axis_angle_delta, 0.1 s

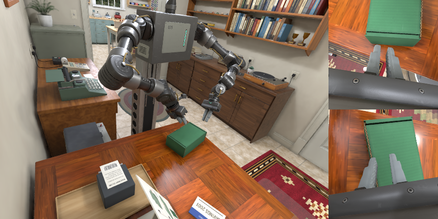R 410 -130 126, 25 52 -82, 94 7 33, 25. L 459 31 112, 20 -63 -75, -97 -1 -25, 12. Base. Camera 874 -783 668, -59 62 -52, 66 74 13

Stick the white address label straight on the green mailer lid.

right position: 1.0 -1.1 2.2; rotation: 0.13 -0.99 -0.01 5.4; gripper: 2.1
left position: 0.0 0.0 0.0; rotation: 0.00 -0.87 -0.49 0.2
base: 0.0 0.0 0.0
